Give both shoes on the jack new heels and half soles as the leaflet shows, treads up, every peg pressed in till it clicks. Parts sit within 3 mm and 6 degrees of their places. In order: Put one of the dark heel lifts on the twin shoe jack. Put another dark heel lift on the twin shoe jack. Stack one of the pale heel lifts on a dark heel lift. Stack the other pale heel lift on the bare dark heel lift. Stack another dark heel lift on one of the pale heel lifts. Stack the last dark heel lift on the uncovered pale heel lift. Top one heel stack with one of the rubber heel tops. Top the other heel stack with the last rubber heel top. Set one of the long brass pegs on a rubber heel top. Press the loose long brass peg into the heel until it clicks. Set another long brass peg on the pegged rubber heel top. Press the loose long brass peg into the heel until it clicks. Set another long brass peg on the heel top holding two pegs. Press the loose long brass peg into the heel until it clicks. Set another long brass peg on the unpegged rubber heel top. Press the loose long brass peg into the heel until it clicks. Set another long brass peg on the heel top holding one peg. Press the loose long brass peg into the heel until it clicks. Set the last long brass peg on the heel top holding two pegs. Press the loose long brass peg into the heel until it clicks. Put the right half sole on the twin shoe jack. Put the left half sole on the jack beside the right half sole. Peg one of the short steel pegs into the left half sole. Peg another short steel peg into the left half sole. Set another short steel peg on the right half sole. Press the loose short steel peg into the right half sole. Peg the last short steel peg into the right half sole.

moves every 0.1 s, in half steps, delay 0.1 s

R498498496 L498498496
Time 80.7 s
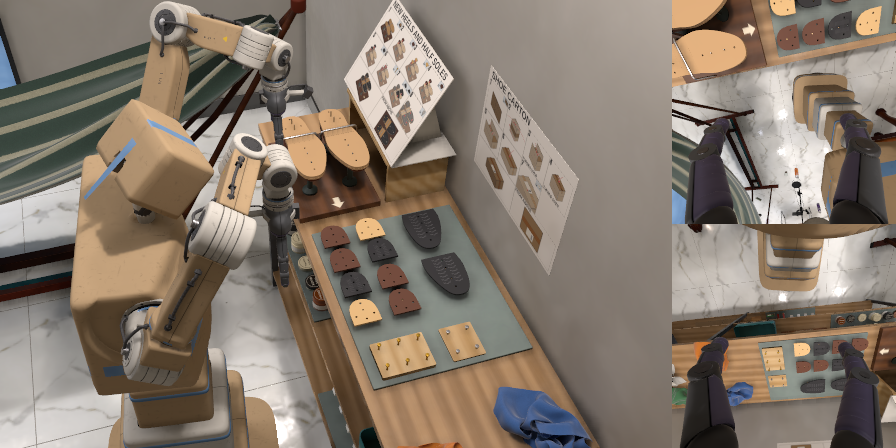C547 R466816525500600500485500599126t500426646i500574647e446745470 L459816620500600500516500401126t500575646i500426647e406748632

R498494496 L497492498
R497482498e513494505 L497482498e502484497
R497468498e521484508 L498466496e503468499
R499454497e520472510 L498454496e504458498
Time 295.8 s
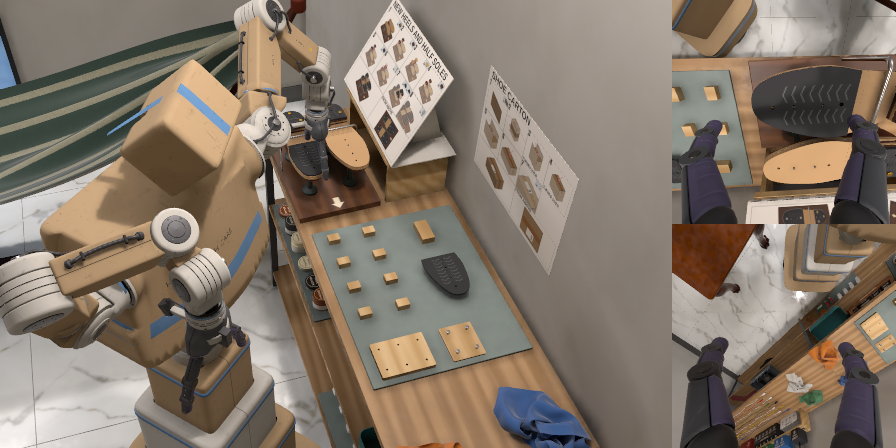C547 R444785431500600500551500586126t500426646i500574647e391717416 L484866657499600505468495595126t500581642i500419643e451751644

L574498412
L573500410
L572504412498502498500e563536505
L575508418
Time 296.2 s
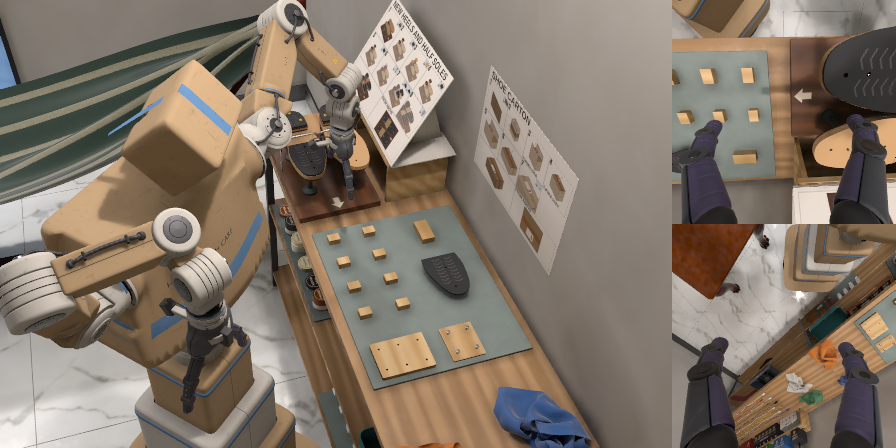C547 R445785431499600500551500586126t500426646i500574647e391717416 L500866638499600504468496595126t500581642i500419643e463754644

L577514424498500498500
L580520429
L583526433
L583530435
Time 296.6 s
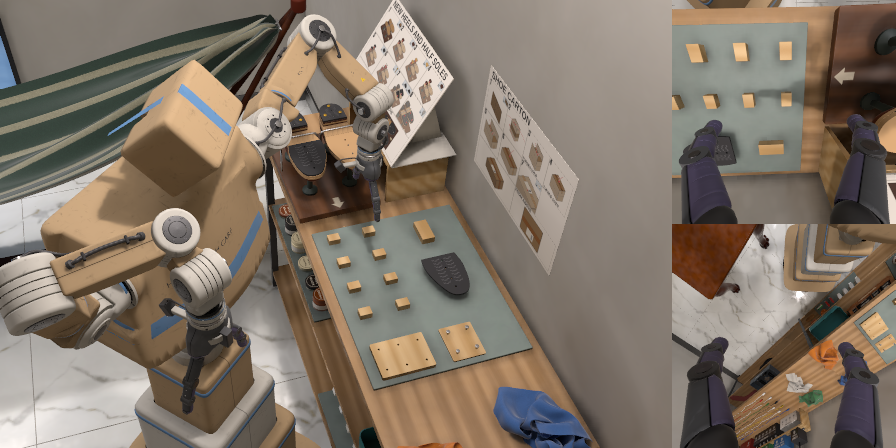C547 R445785431499600500551500586126t500426646i500574647e391717416 L517870622499600503469497595126t500581642i500419643e480764643

L585534436498502498500
L584534439
L582532441
L584532441
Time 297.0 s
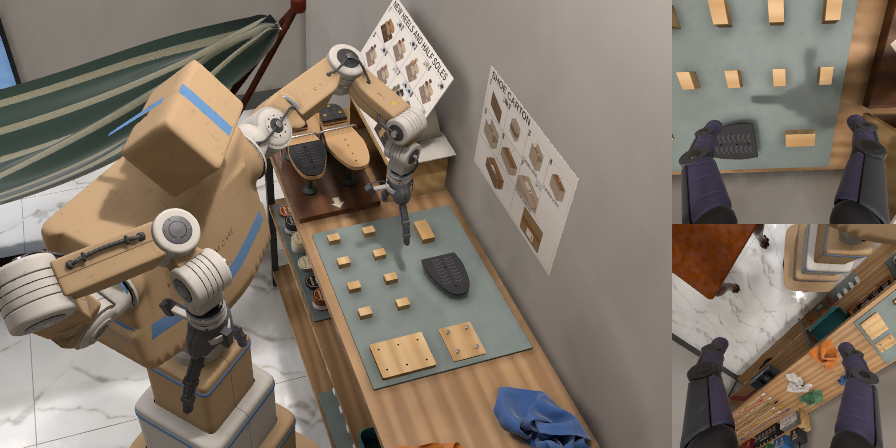C547 R445785431499600500551500586126t500426646i500574647e390717416 L536878609499600501469499595126t500581642i500419642e497779636

L584532441500500498500
L584532441
L586534440e563542406
L584534441
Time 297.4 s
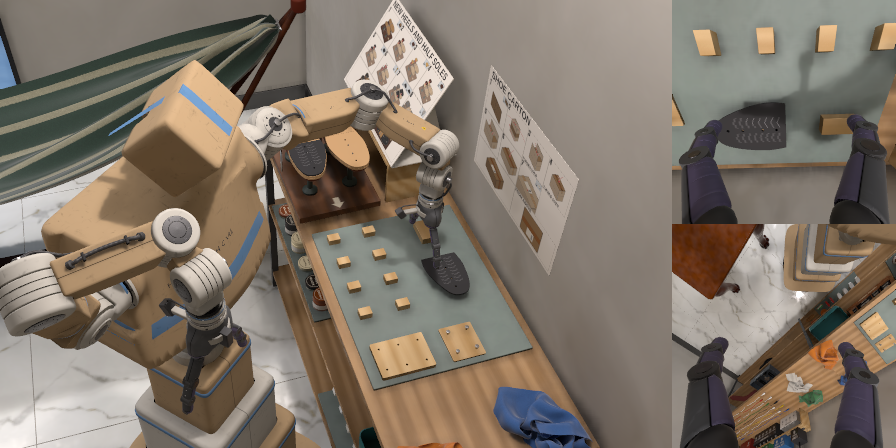C547 R445785431499600500551500586126t500426646i500574647e390717416 L554885596498600500469499595126t500581642i500419642e511793621

L579530446501502496500
L555520463
L530506483
L512500496
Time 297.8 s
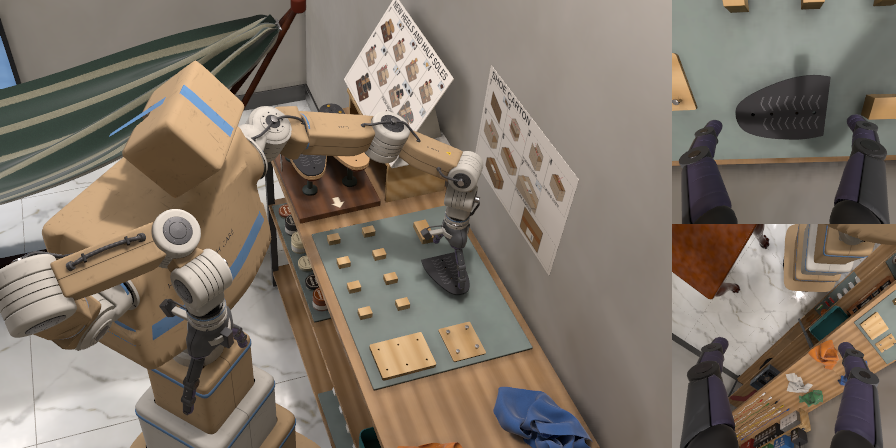C547 R445785431499600500551500586126t500426646i500574647e390717416 L568891586499600500470500595126t500581642i500419642e521799600

hold
hold
hold
L494512499
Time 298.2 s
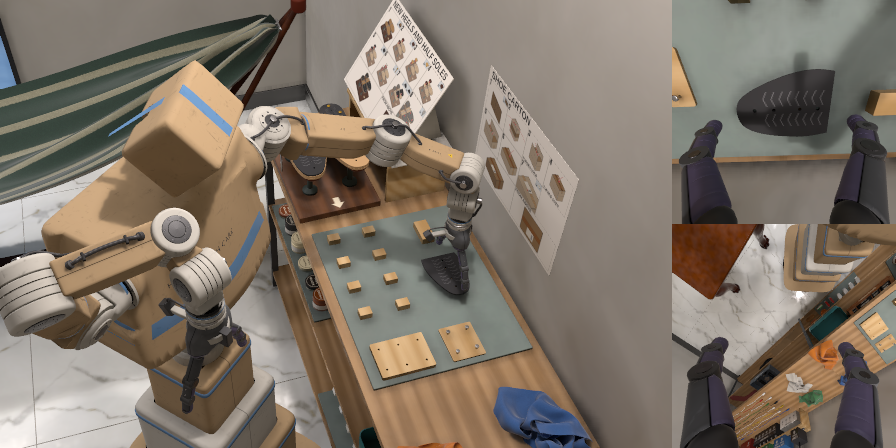C547 R445785431499600500551500586126t500426646i500574647e390717416 L569892586500600500470500595126t500581642i500419642e522799597

L491526497
L491530497
L494526499
L496522499
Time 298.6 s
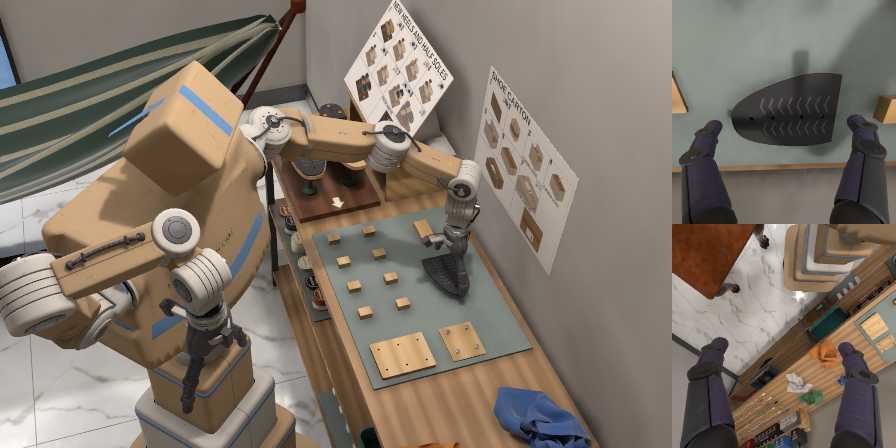C547 R445785431499600500551500586126t500426646i500574647e390717416 L568897586500600501470499595126t500581642i500419642e522802595

L496520499500502498500
hold
L496500501
hold
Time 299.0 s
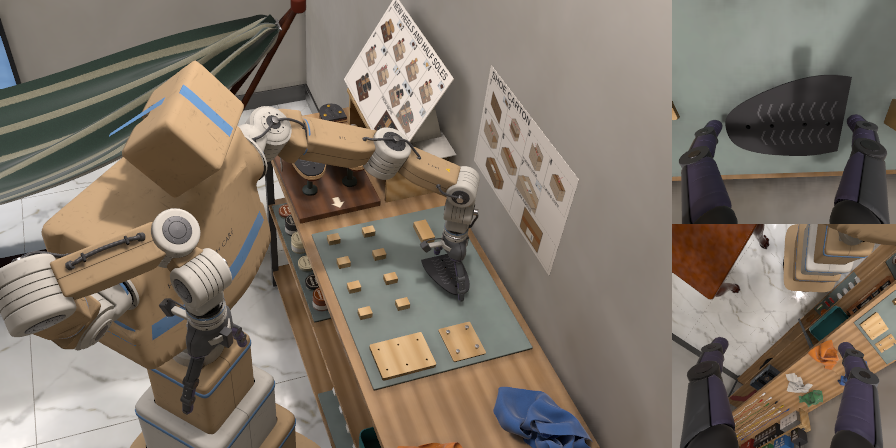C547 R445785431499600500551500586126t500426646i500574647e390717416 L568901586500600500471500596126t500581642i500419642e522804592

hold
Lt500495503i500505503
Lt500489504i500511504
Lt500489503i500511503
Lt500492501i500505501
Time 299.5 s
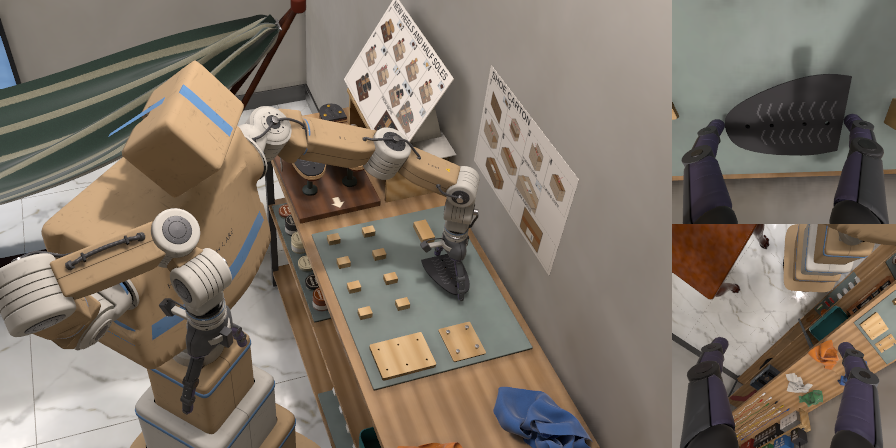C547 R445785431499600500551500586126t500426646i500574647e390717416 L568901586500600500471500596126t500576645i500423645e522804592

Lt500499501i500505503
Lt500498502i500509505
Li500510505
Lt500493503i500513504
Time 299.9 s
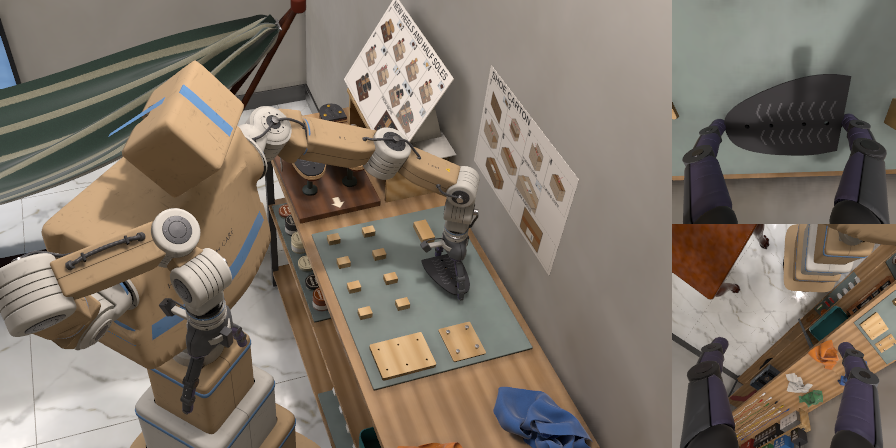C547 R445785431499600500551500586126t500426646i500574647e390717416 L569901586500600500471500596126t500575645i500424645e522804592

L496492501i500512503
L496474499500498500500i500511503
L492452499
L474440512
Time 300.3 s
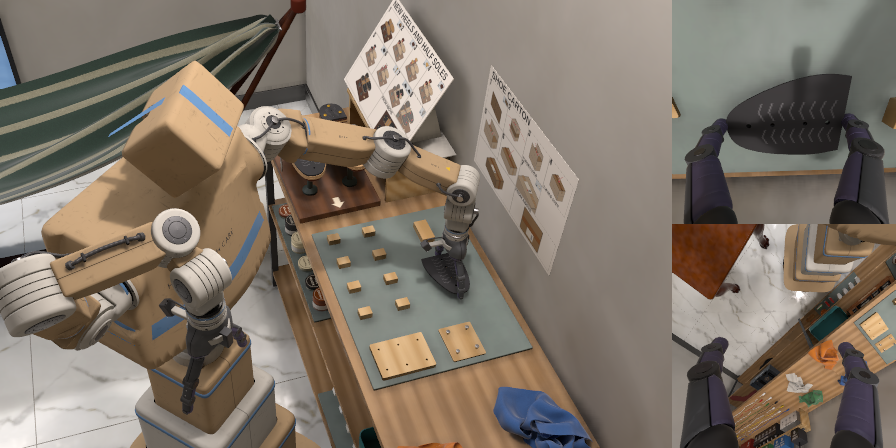C547 R445785431499600500551500586126t500426646i500574647e390717416 L569899586500600500470500595126t500575645i500426646e522803594

L452438530
L432444545
L419456553
L412460558
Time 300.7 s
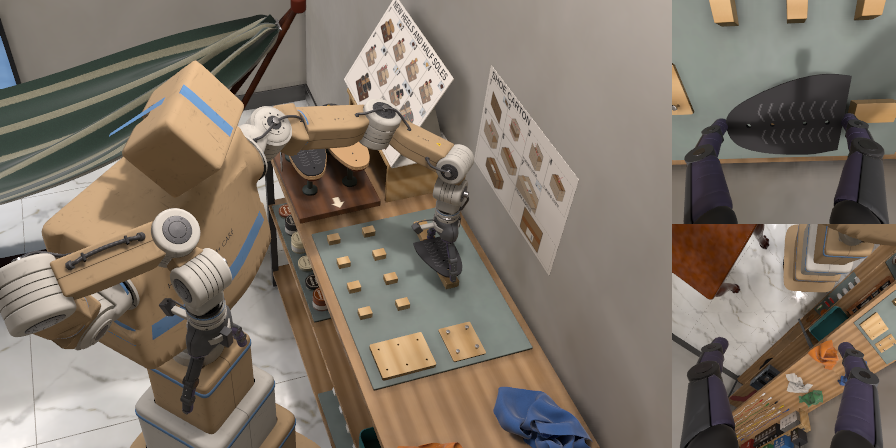C547 R445785431499600500551500586126t500426646i500574647e390717416 L561888591501600501470500595126t500575645i500426646e516797612

L412460558
L412460558
L412460558
L412460558
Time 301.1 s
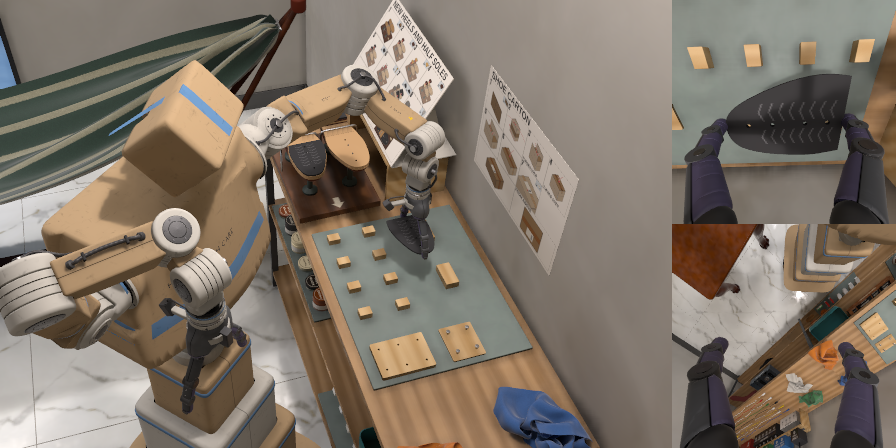C547 R445785431499600500551500586126t500426646i500574647e390717416 L543880603502600501470500595126t500575645i500426646e503786631

L412460560
L412462560e427430537
L416462559
L421464565498498502500
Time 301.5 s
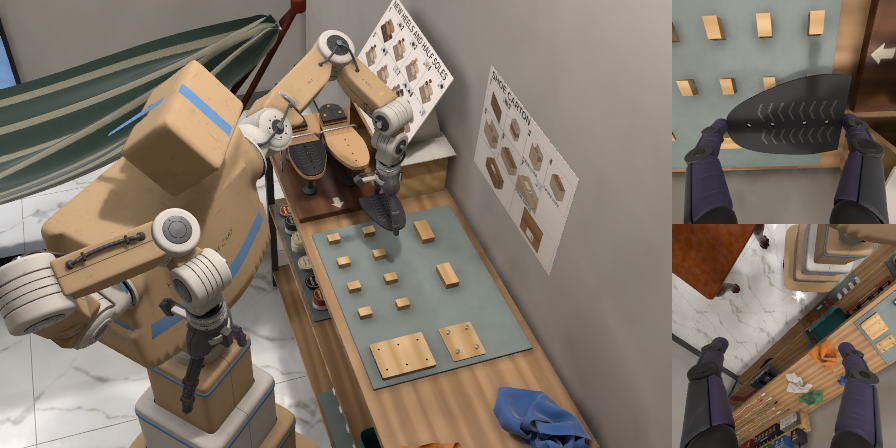C547 R445785431499600500551500586126t500426646i500574647e391717416 L525872616501600501470500595126t500575645i500426646e488770641

L427466576
L440474584
L454480594
L471486604
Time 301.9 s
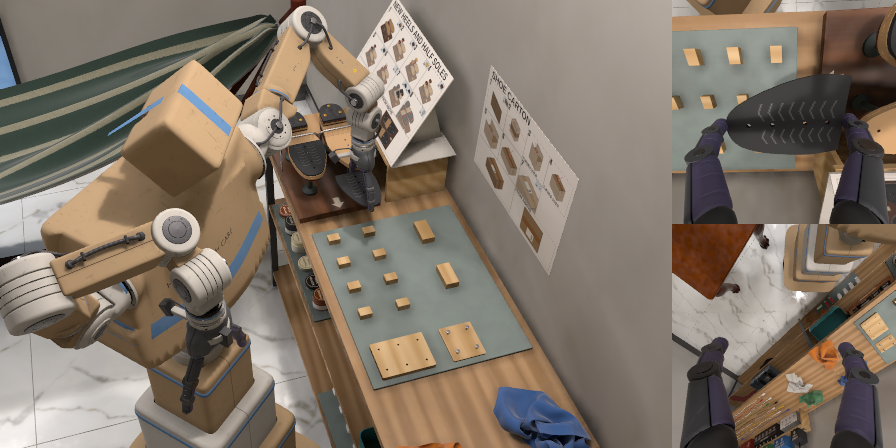C547 R444785431499600500551500586126t500426646i500574647e391717416 L511866631501600500469500595126t500575645i500426646e473758644

L482490610
L490494609
L492496608
L494500604
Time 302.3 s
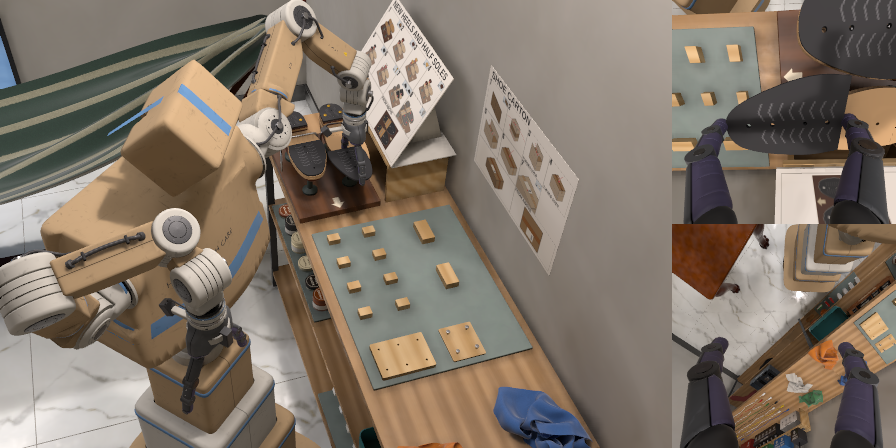C547 R445785431499600500551500586126t500426646i500574647e391717416 L507865654500600499469501595126t500575645i500426646e468755644

L493504598
L492510566
L494512529
L497508507
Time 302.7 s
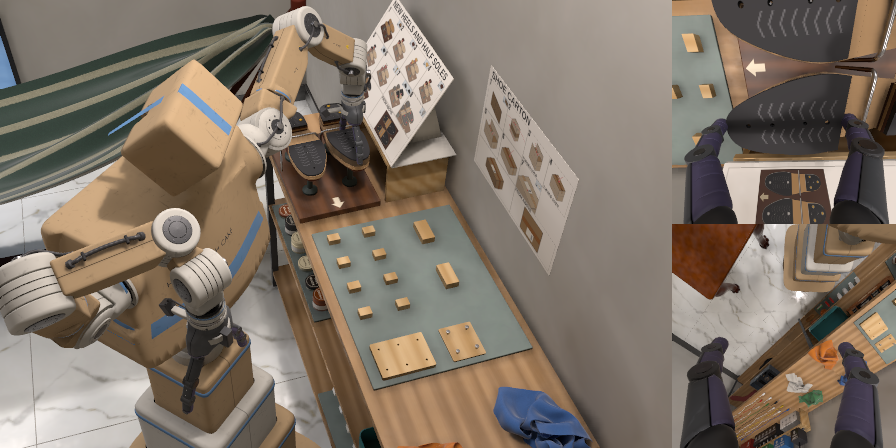C547 R445785432499600500551500586126t500426646i500574647e391717416 L506866674500600499469501595126t500575645i500426646e472759644

hold
hold
hold
hold
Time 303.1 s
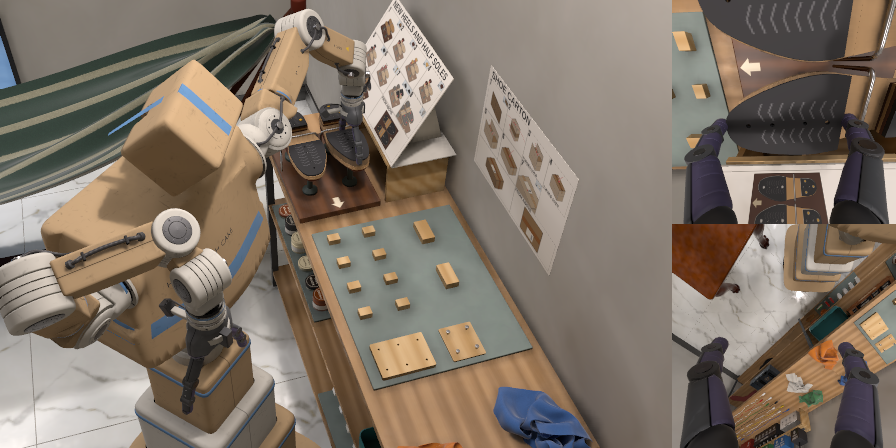C547 R445785431499600500551500586126t500426646i500574647e391717416 L505868675500600500469500595126t500575645i500426646e473760645

hold
L497498496502500500500
L497500496504500499500
L498502498504500501500
L498502498504500501500
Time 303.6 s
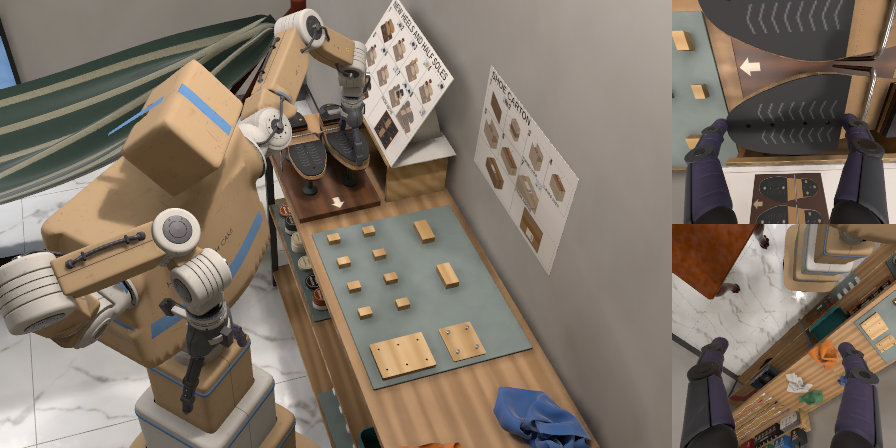C547 R445785431499600500551500586126t500426646i500574647e391717416 L506868674500600501469499595126t500575645i500426646e473760645

L497504496504500501500
L498504498
L498506498
L498506500
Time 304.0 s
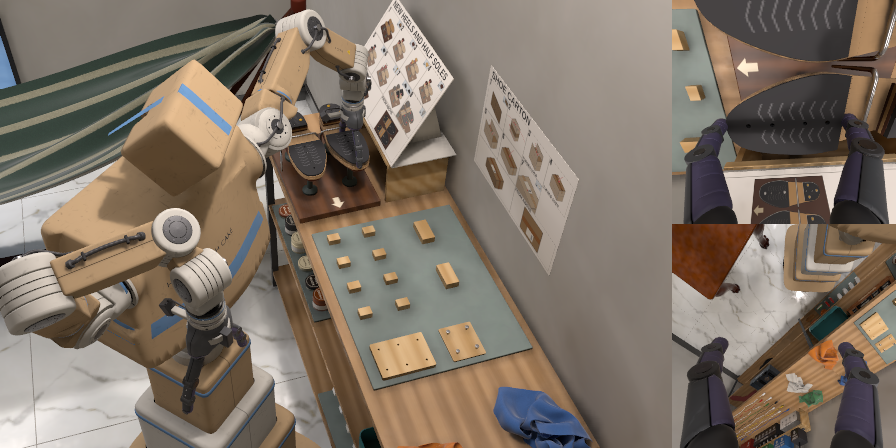C547 R445785431499600500551500586126t500426646i500574647e391717416 L506870674499600504469496595126t500575645i500426646e473761644

L496504501
L496504499
L496504499
hold
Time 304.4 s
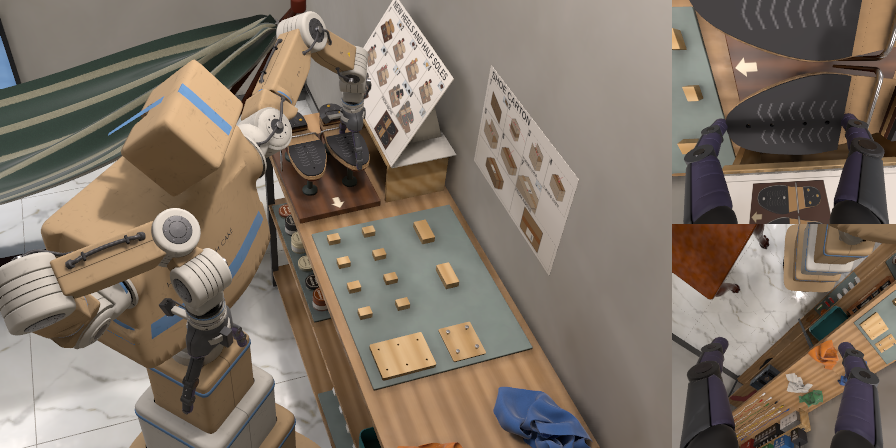C547 R445785431499600500551500586126t500426646i500574647e391717416 L506871674499600504469496595126t500575645i500425645e474762645

L498496498
hold
hold
hold
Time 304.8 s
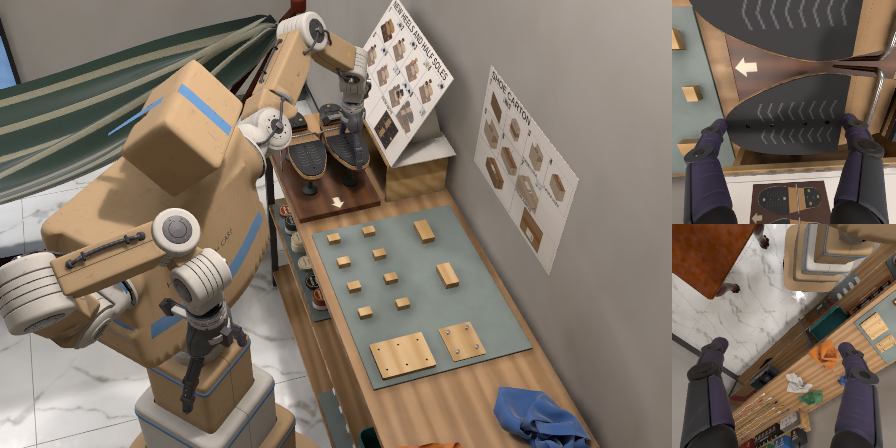C547 R445785432499600500551500586126t500426646i500574647e391717416 L506871674499600504469496595126t500575645i500425645e474762645

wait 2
Lt500495501i500507502
Lt500499501i500501501
Lt500501500i500498500
Lt500503499i500496499
Lt500506497i500494497
Lt500507496
Lt500503498i500497498
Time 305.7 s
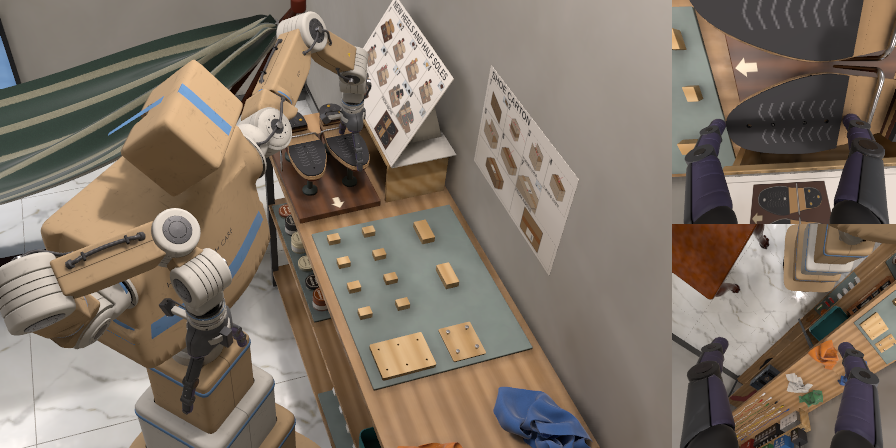C547 R445785431499600500551500586126t500426646i500574647e391717416 L506871674499600504469496595126t500579644i500421644e474762645

hold
Li500501500
hold
L498492500
L498476500
